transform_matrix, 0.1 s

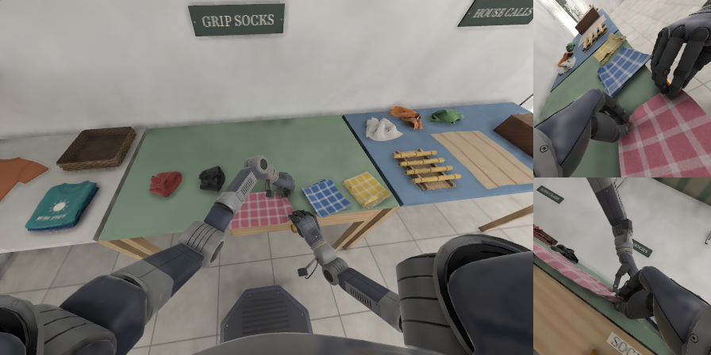R 410 -153 816, 77 30 -56, 52 19 83, 0, tips 15 37 125, 21 52 126, 3 50 127, -13 47 122, -28 49 109. L 522 -140 816, 0 -1 -100, -9 100 -1, 4, tips 15 -38 125, 21 -56 126, 4 -57 126, -12 -56 122, -28 -58 109. Base. Camera 107 -10 1491, 61 -7 -79, -12 -99 0
right matrix: -0.358 0.522 0.775 0.410 0.934 0.195 0.300 -0.153 0.006 0.831 -0.557 0.816; gripper: 0.000; thumb: 0.015 0.037 0.125; index: 0.021 0.052 0.126; middle: 0.003 0.050 0.127; ring: -0.013 0.047 0.122; little: -0.028 0.049 0.109
left matrix: -0.996 -0.090 0.002 0.522 -0.090 0.996 -0.009 -0.140 -0.002 -0.009 -1.000 0.816; gripper: 0.004; thumb: 0.015 -0.038 0.125; index: 0.021 -0.056 0.126; middle: 0.004 -0.057 0.126; ring: -0.012 -0.056 0.122; little: -0.028 -0.058 0.109
base: 0.000 0.000 0.000

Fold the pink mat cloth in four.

right matrix: -0.358 0.522 0.774 0.410 0.934 0.195 0.300 -0.153 0.006 0.830 -0.558 0.815; thumb: 0.015 0.049 0.122; index: 0.021 0.046 0.124; middle: 0.004 0.045 0.125; ring: -0.013 0.048 0.122; little: -0.028 0.050 0.109
left matrix: -0.996 -0.090 -0.004 0.522 -0.090 0.996 0.000 -0.136 0.004 0.001 -1.000 0.814; gripper: 0.000; thumb: 0.015 -0.043 0.125; index: 0.021 -0.050 0.126; middle: 0.004 -0.051 0.126; ring: -0.012 -0.050 0.122; little: -0.028 -0.053 0.109
